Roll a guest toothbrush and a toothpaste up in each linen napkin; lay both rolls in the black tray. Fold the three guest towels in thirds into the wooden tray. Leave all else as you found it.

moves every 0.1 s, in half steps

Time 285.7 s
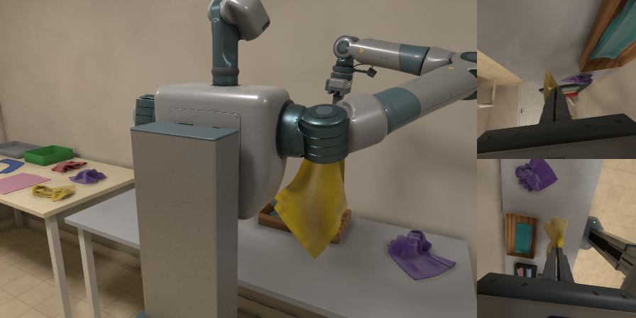C517 R578561532490599505454500411004e643510471 L536636561575553461546499589004e413558592

R530536512504500510500 L445460551515500532500
R529538514504502510500 L446458550515500532500
R529542514507502509500 L448456550517502533500
R526544515507502509500 L449456548517502533500e545346494
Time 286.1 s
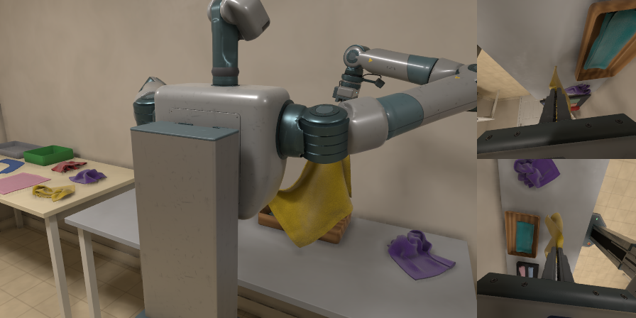C517 R583567535484598507453499412004e646517466 L527629569565568466546500589004e416533594

R526548515506500511500e517542474 L449454548517502533500e546354486
R526550517506500511500e514542475 L450454545517500533500e542370482
R523552518508500512500e513542477 L455454544517500533500e534390479
R521552519508500512500 L457456543517500533500e528412479
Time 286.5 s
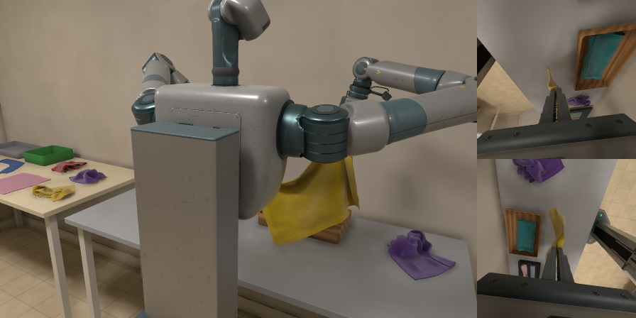C517 R587575538478597511454499411004e649524462 L520622576552581473547500588004e422511591

R518554520506500511500 L462458543515500532500e525428480
R515556521506502511500 L463458544517500533500e525436480
R514560525506502511500 L466458542517500533500e531440480
R513566527508502512500 L468456543519500533500e536442480
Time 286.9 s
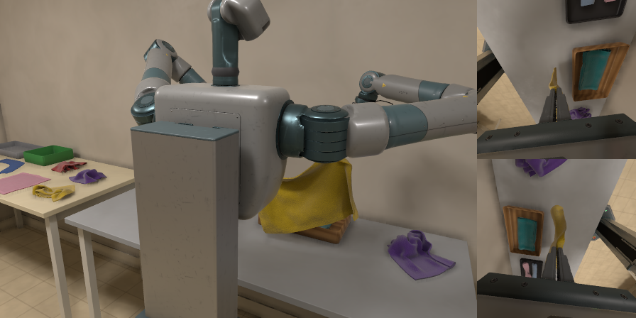C517 R590585542472595514454499411004e650531459 L514616583536591481547500589004e425499587

R512574529508500512500 L472456543518500535500e547442480
R512578529507500514500 L474454544519500538500e550448481
R512578529507500514500 L477454542520500536500e550458483
R511574526508502512500 L480458539519500533500e543472489
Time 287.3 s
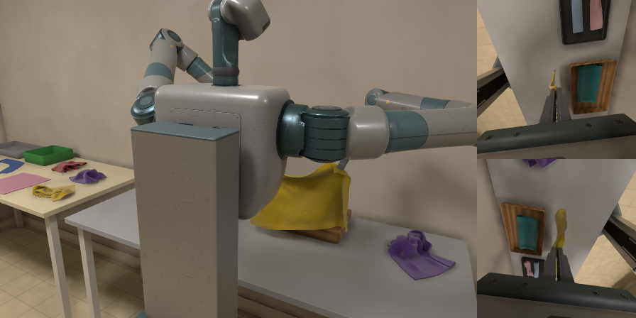C517 R592598547464592517454499411004e651539458 L510609591517598491547500588004e432490584

R507560520507502509500 L483466532515500527500e533484494
R503544514506502507500 L487474523510500519500e524496499
R502524507 L489484511506500511500e514500501
L493492506
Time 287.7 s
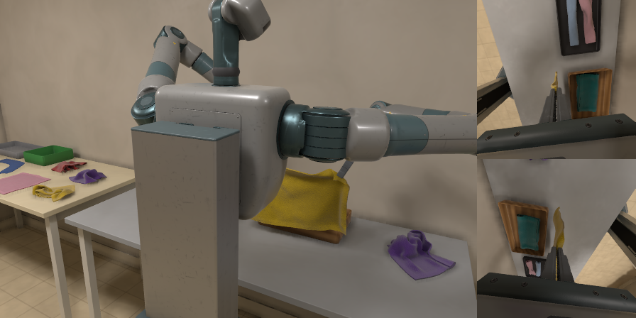C517 R594605550461590520453500411004e651544457 L508605594507600496547500588004e435488583

R498502499500500500500
hold
hold
hold
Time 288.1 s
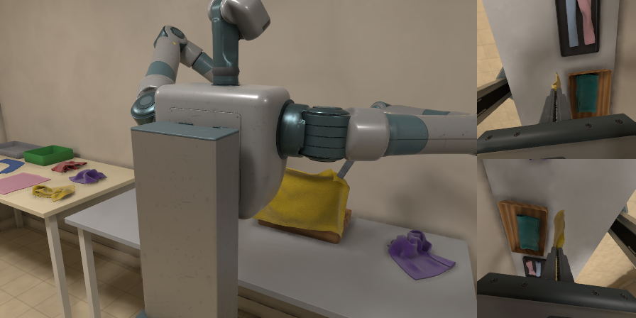C517 R594605550461590520454500411004e651545457 L508605595506600497547500588004e436488583

hold
hold
R496496500 L494498498
hold
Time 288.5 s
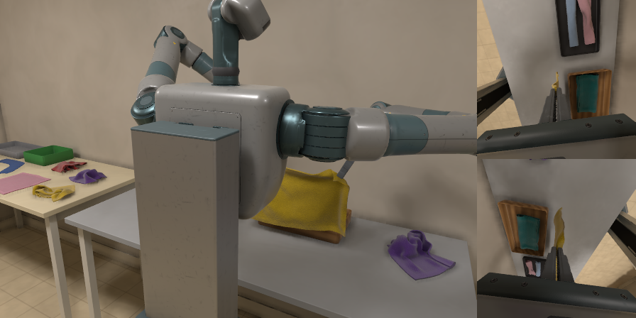C517 R593605550461590520454499411004e651545457 L508605595506600497547500588004e436488583

R496496500
hold
hold
hold
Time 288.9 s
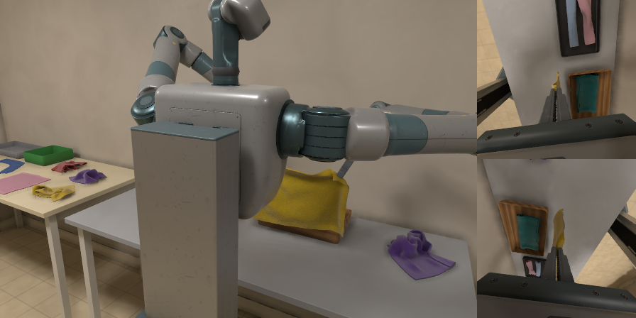C517 R593605550461590520454500411004e651545457 L508605595506600497547500588004e435488583

hold
hold
hold
hold
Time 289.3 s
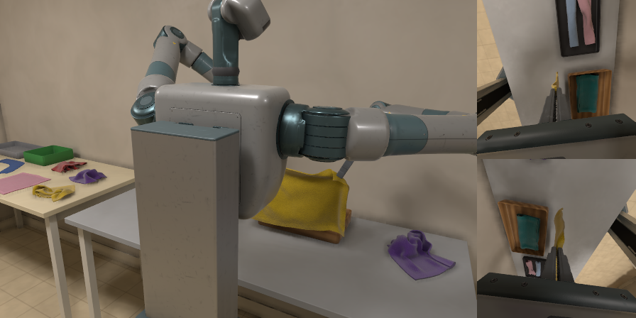C517 R593605550461590520454500411004e651545457 L508605595506600497547500588004e435488583

hold
hold
hold
hold
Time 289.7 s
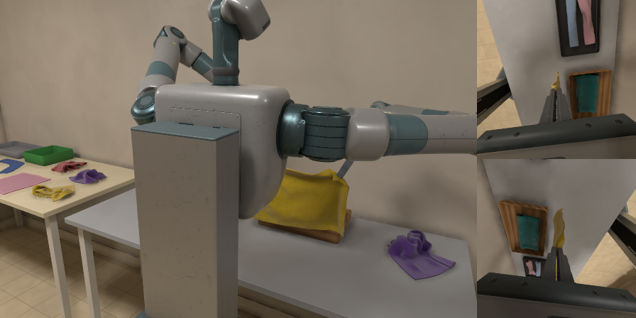C517 R593605550461590520454500411004e651545457 L508605595506600497547500588004e435488583

hold
hold
hold
hold
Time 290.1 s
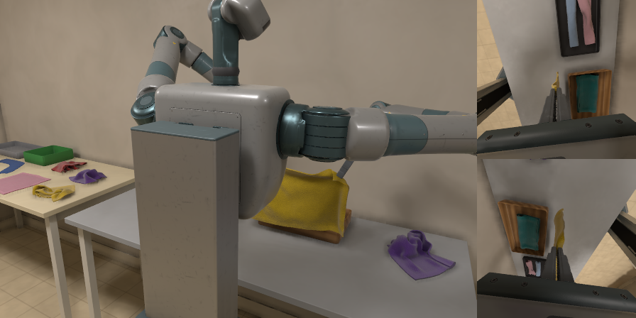C517 R593605550461590520454500411004e651545457 L508605595506600497547500588004e435488583

hold
hold
hold
hold
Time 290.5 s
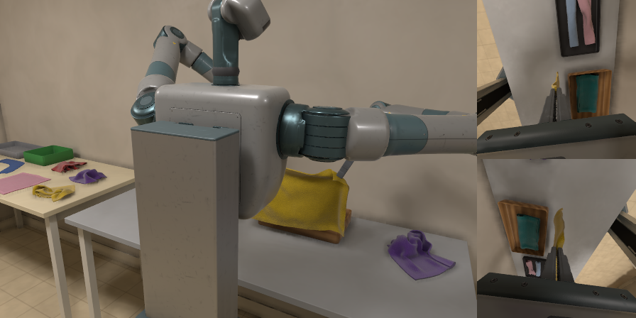C517 R593605550461590520454500411004e651545457 L508605595506600497547500588004e435488583

hold
hold
hold
hold
R495506496 L495508496
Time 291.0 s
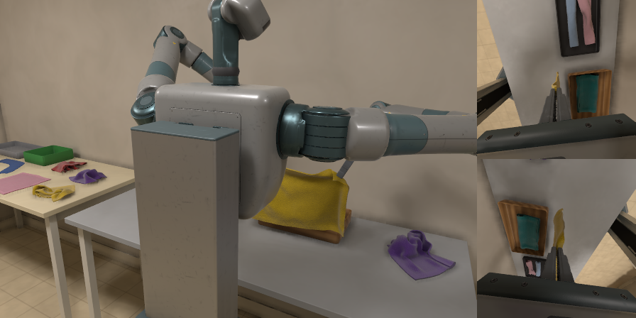C517 R593605550461590520454500411004e651545457 L508605595506600497547500588004e435488583

R494516493501498498500 L495518491e499524513
R492534488500496496500 L491536486e495540519
R490550483500494494500 L488550482502500501500e490556526
R487564480501492492500 L482564476e486570531
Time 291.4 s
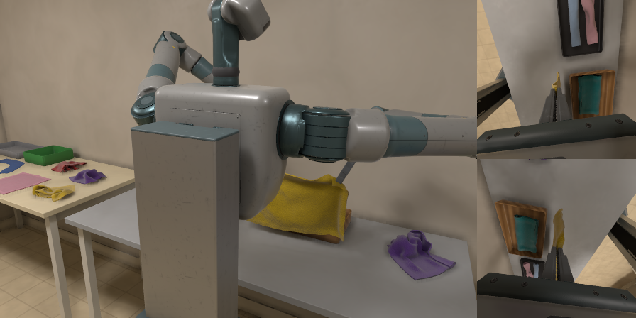C517 R592611548462591519456501410004e651546457 L507611593506600497547500588004e434492585

R486572475501490492500 L481572473502500501500e482582536
R485574473501490492500 L480574469502500501500e477592536
R484572470499488491500 L479574466e472598534
R481568467502488490500 L478570463504500500500e474594528
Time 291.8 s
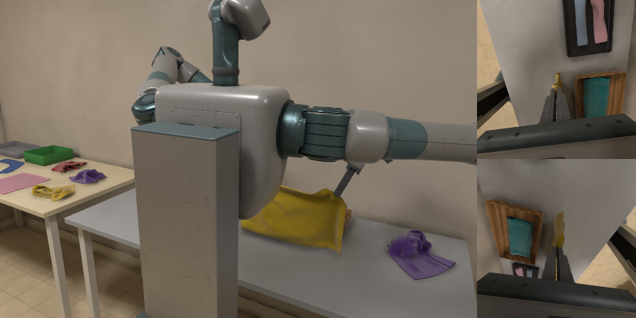C517 R590623544466592517461503408004e651551456 L504623588505600498547500588004e431505590

R480564464502488490500 L477566461e476590523
R478562459503486488500 L474562457e471592519
R475560454503486488500 L473560453503500499500e464600516
R473562448503484488500 L471560448503500499500e461606512
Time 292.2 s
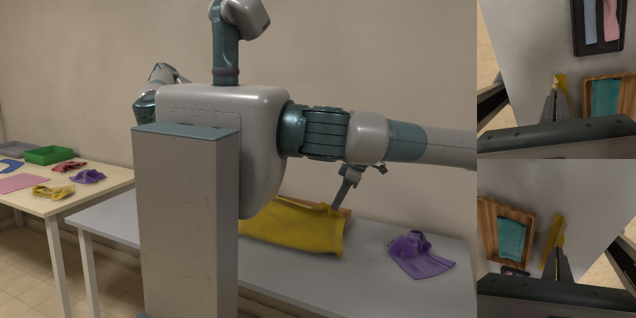C517 R587633538470594516468506405004e651555456 L500633581505600500547498588004e426520594

R471560448503484488500 L470560445504500500500e468600509
R470560445503482488500 L469562443505500498500e481580505
R471560443503482488500 L467560442e488568502
R472560441503482488500 L468560440505500498500e487574501
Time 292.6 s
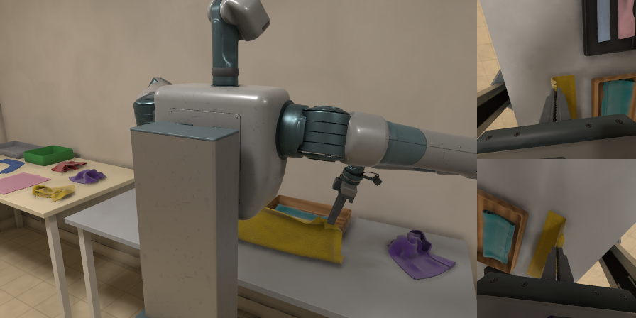C517 R582644529475596515478509403004e650559454 L495643572506600502547495588004e421534595

R471558443503482488500 L470558441e484580498
R470558445503482488500 L469558443504498500500
R471558448503482486500 L470558445504498500500
R472560446503482486500 L470560445504500500500
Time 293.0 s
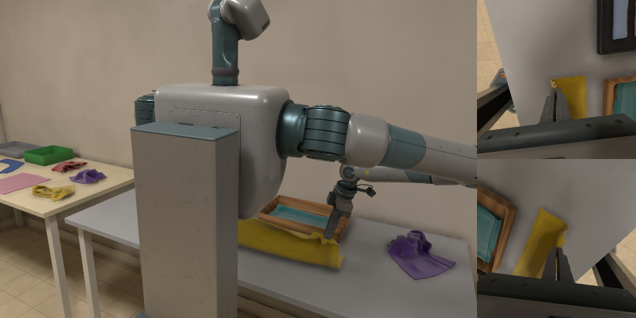C517 R578653521480597514488512401004e649564453 L491653563506600505546493588004e419546595

R472558446503480488500 L472560446504500500500
R472558446503480488500 L470558445506500500500
R472556446501480487500 L470556445506500500500e503576488
R472554446501482487500 L470554445506500500500e492586482
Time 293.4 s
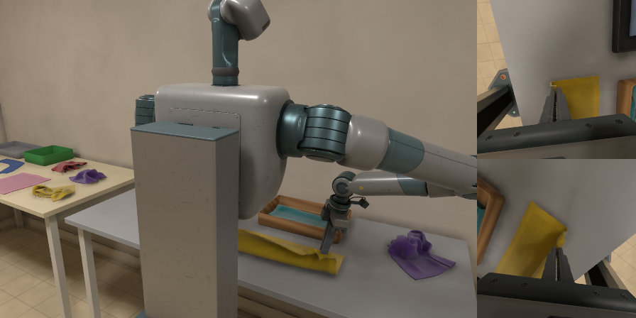C517 R574663512485598513500513401004e648571453 L486663555506600508546491588004e420557593

R474554447501482487500 L472554446
R471550448500482489500 L471550448504500500500
R471548448500482489500e485536511 L472548446504500500500
R472544446498482488500 L471546443505500498500e481580471
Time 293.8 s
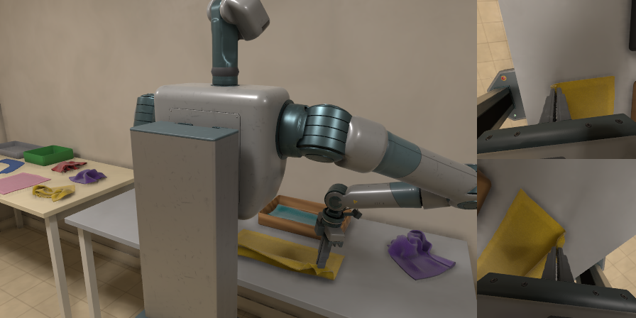C517 R569671504490599512510513401004e645578453 L482671546506599510546488588004e418570590

R469544443498482488500 L469544443505500498500e475584464
R468542440496482490500 L468542440505500498500
R467538442496482490500 L467538442
R474532451497484492500 L472532450503500497500
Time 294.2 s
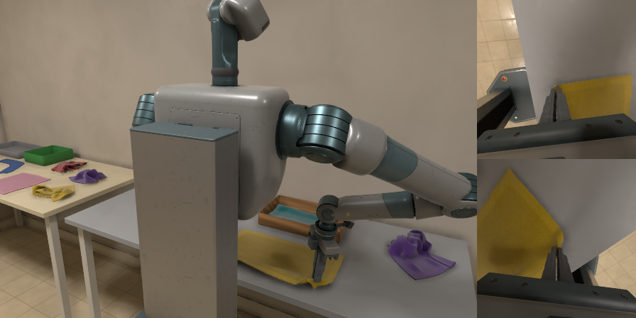C517 R565678495495599510520511403004e642584455 L477678537507599513546486587004e415583585

R481524462497488492500 L479524461
R488514476 L488514476503500499500
R493506486499496497500
hold
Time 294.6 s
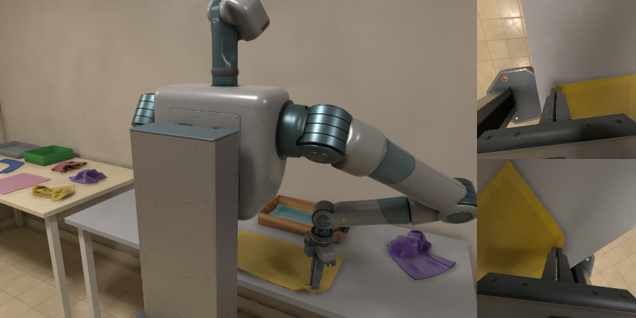C517 R563681491497600509524509403004e640588456 L475681533507599514546484587004e414588582

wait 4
R501500498
hold
hold
hold
R499498497500500500514 L498498499500500500514
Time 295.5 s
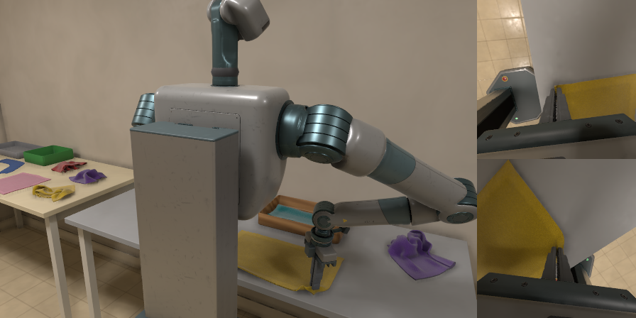C517 R563681491497600509524509403010e640588456 L475681533507599514546484587006e414588582

R498496499500500500532 L498496499500500500532
R498494499 L498494499
R498490499 L499490497
R498478499 L499478497497500501500
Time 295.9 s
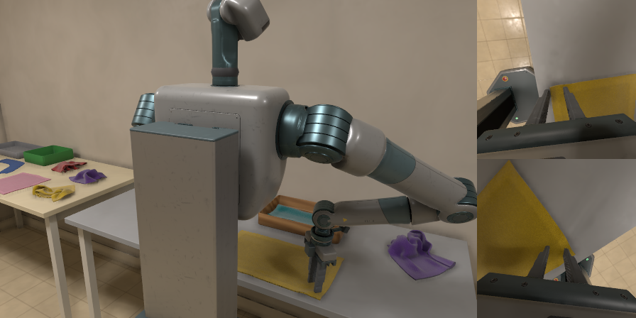C517 R563680491497600509524509403036e640588456 L475680533507599514546485587036e414588582

R501464498498500499500 L500464500495500502500
R501454498496500499500 L501452503494500504500
R499450497 L500450504492500503500e507454520
R496456500496498499500 L503456508492502503500e507454520
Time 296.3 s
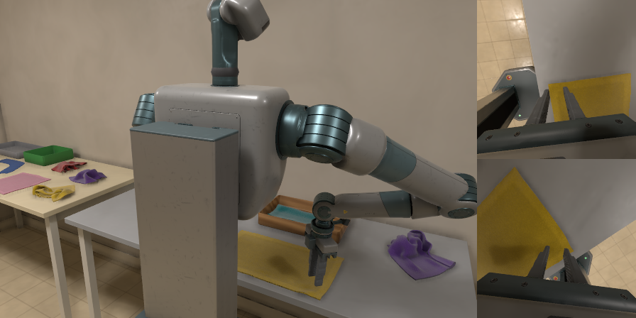C517 R563673491497600507524508403036e641585457 L475673534506599510546488588036e414583584

R491466501496496499500 L506466511492506503500
R485474505494494498500 L508476518493514506500
R478480506494492498500 L512480524494520504500
R471482512496490499500 L513482531494526504500
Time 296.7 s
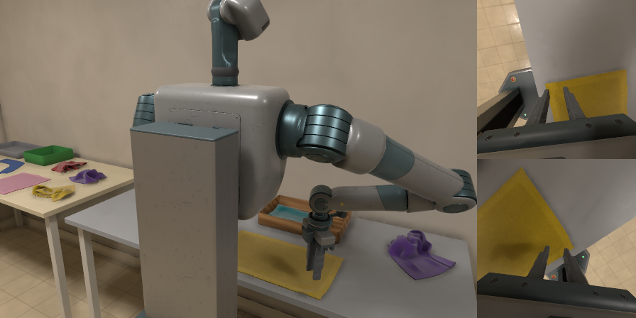C517 R561669492498600504528505404036e641584462 L477669537504600506553493584036e415576587

R464484514496488499500e478502562 L518484537494530504500
R458484518496486499500 L520484542494536504500
R453486520496484499500 L521486545495540502500
R451488521496484499500 L522486547495544502500
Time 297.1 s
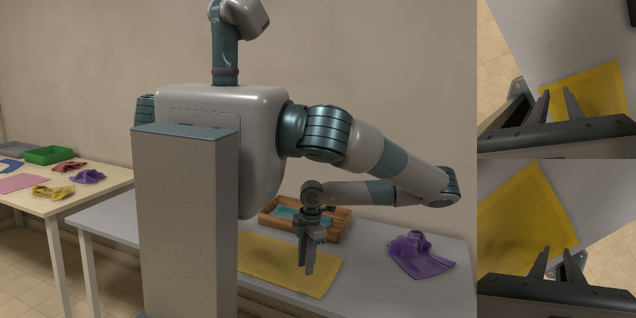C517 R554667495499600502535503406036e637585472 L480667544503600502569497572036e417568591

R446490522496482499500 L523488550496546500500e506450513
R444490523496482499500 L525490551496546500500e501462509
R443492525496482499500 L525492551496546499500e502468505
R442494527498482499500 L526494549498546499500
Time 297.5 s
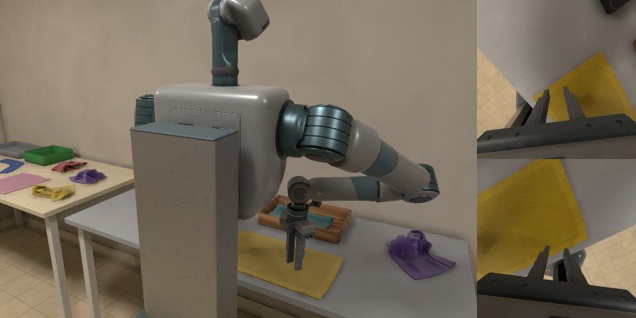C517 R545665499499600500544500410036e629587484 L484665552502600499585498552036e417561592

R442496527499482497500 L524494548499544497500
R443496525499482497500 L525496546501542498500
R440498526499480497500 L527498545501540498500
R438498527499480497500 L527498545501542496500e513482505
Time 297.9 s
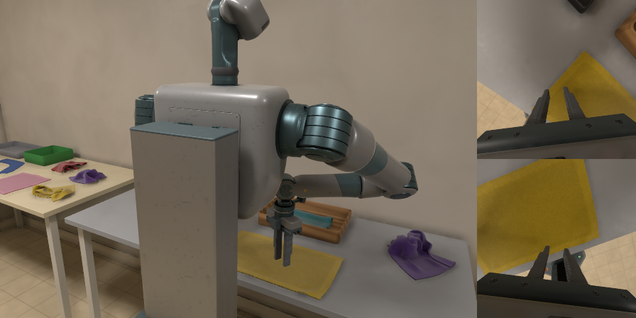C517 R536665503501600499553499416036e620589495 L488665560503600498595498531036e419556594

R434500530499480497500 L529498546500542496500e504494501
R430500530499480497500 L531500547500544496500e504498501
R427500533499480497500 L531500547500544496500e514492503
R424502534499478497500 L532500545502544494500
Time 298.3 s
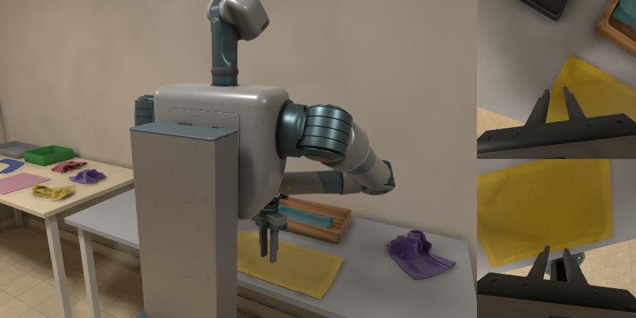C517 R525665509503600498563497422036e608590506 L493665568505600496600495507036e420554594

R421502536498478499500 L534500544502542494500
R420502535498478499500 L533500541502540494500
R419500537498478499500 L530502540501538496500
R419500537499478497500 L525502536501534496500
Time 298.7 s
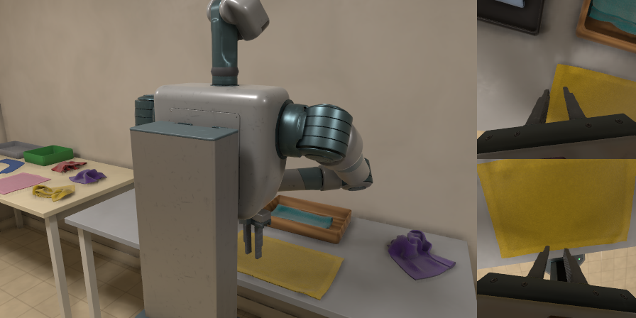C517 R512666515504600497572495431036e595591515 L498666575507600496598492484036e424552595

R418502539499480497500 L524502533501532496500
R415504542499480497500 L523504529503530499500
R409508546498478499500 L522506526503528499500
R403512550498476499500 L520512525503526499500
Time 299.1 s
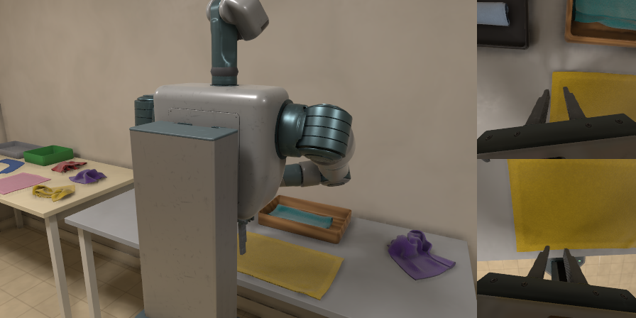C517 R498667522506600497579493440036e580590523 L501667580507600495594492468036e427551596

R398516552498476499500 L517514522503524499500
R398518550498478499500 L515518521503522499500
R404516546498480499500 L514516519503520499500
R423514536498484499500 L512514513503514499500e507520498
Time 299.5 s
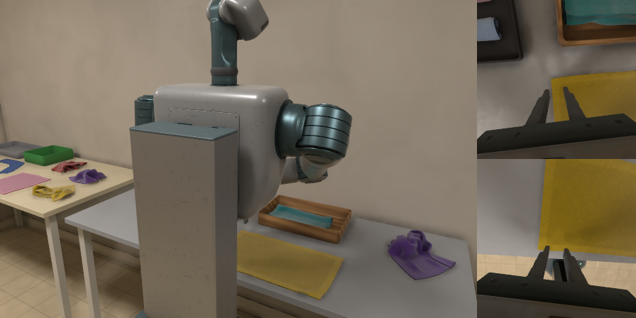C517 R482670530508600495586491450036e562589528 L503670584508600496590491457036e431552596

R444510527500488500500 L510510508503510499500e497526497
R468506515 L506506502
L502502501500504500500
hold
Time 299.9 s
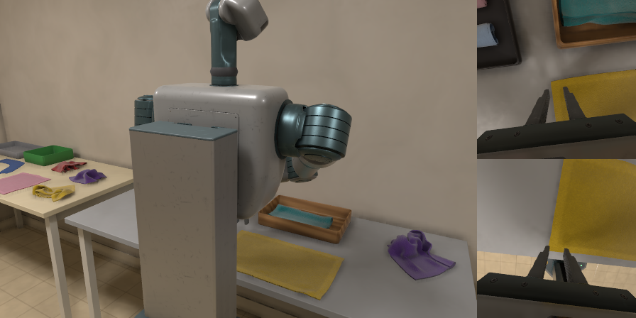C517 R476671533508600495588491454036e554589529 L504671585508600496588491453036e430555595

L501498498
R501498498500500500500
hold
hold
hold
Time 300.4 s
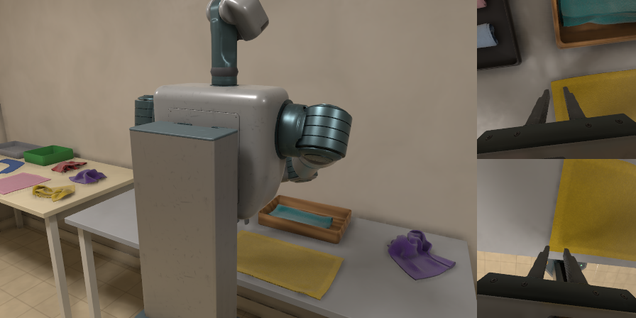C517 R476671533508600495588491454036e554589529 L504671585508600496588491453036e430555595

L501498496
R503498499 L504498495
hold
hold
hold
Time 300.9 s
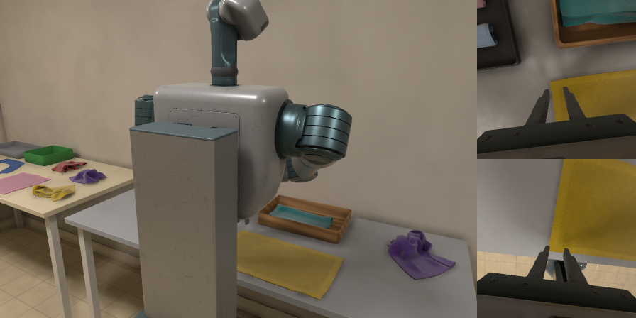C517 R476671534508600495588491454036e554589529 L505671585508600496588491453036e431555595

hold
R501504496500498500500 L501504496
R501514498 L501514496500498500500
R499528497500496500500 L502528494500496500500
R498540499500496500500 L502538494
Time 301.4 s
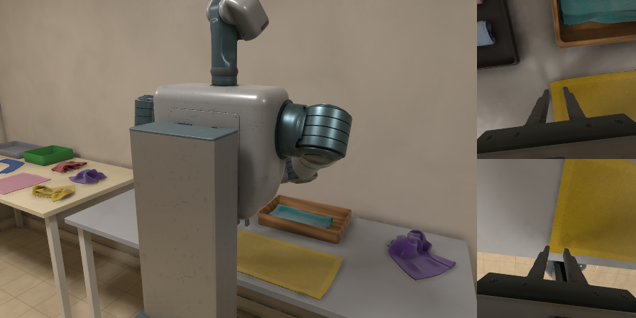C517 R476674534508600495589491455036e553590529 L505674585508600495588491454036e431556595

R498546499500494500500 L502546494500494500500
R498548499 L502546494
R498540499502496501500 L502540494502494501500
R499532497 L502530494
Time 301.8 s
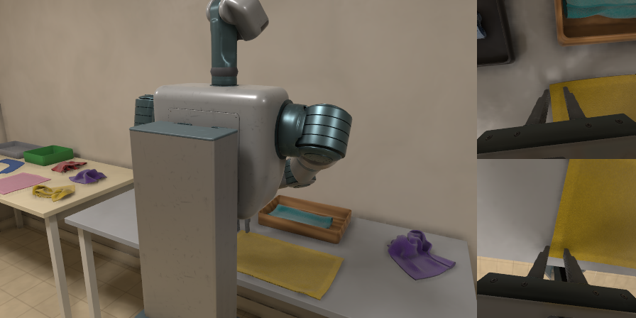C517 R476682534509600496590490457036e552593527 L505681584508600496590491457036e433562594

R499518497500498500500 L501518496
L501508496
L501502496500500500500
hold
hold
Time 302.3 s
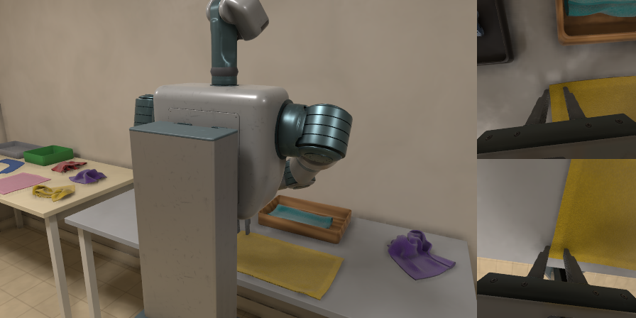C517 R476683534508600496590490458036e551594527 L505683584507600496590492457036e434563594

hold
R506504496 L504502495
R509504495500500500494 L507502494500500500494
R509504493 L509502493
R512504492500500500496 L509502493500500500496
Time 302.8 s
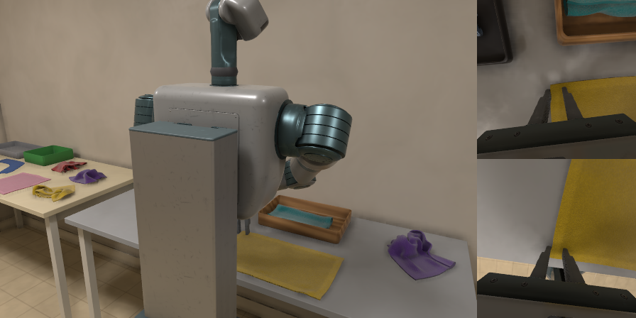C517 R476683534508600496590491458030e552594527 L506683584507600496590492457030e435564594

R512504492 L509502493
R512504492500500500494 L507502494498500499495
R511504494 L507502494
R511504494501500498496 L507502494500500500495
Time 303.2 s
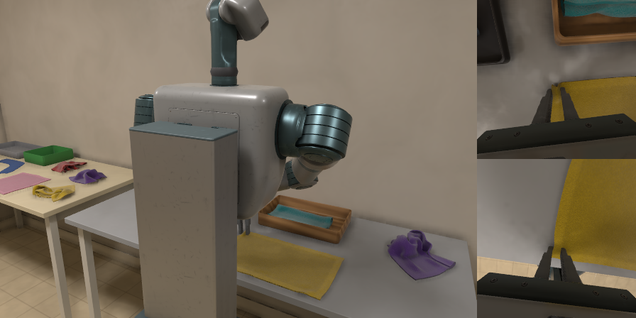C517 R477683533507600496590492458021e554594526 L507683583507600496590492458021e436564594

L507502494
R511502494501500498494 L505502493500500500496
R511502494 L505502493
R511502494 L505502493
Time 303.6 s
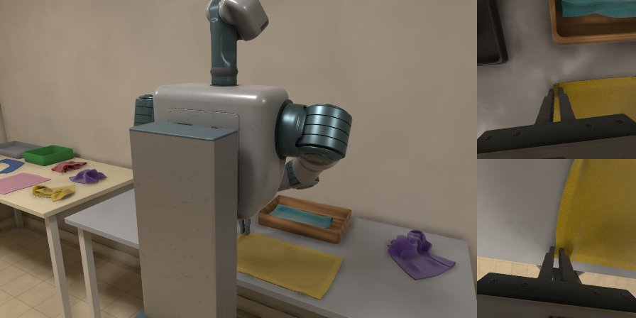C517 R478683533508600496590491458012e554594526 L508683583507600496590491458013e436564594

hold
hold
L501502496
R504502495498500499497 L501502496500500500496
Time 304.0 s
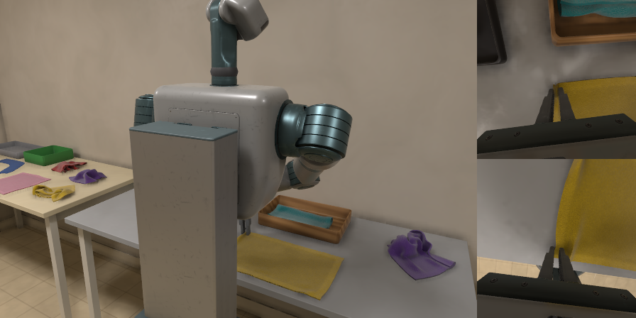C517 R479683532508600496590491458012e555594526 L509683583507600496590491458013e437564594

hold
L501502496
hold
R503502497501500498497 L501502496500500500497
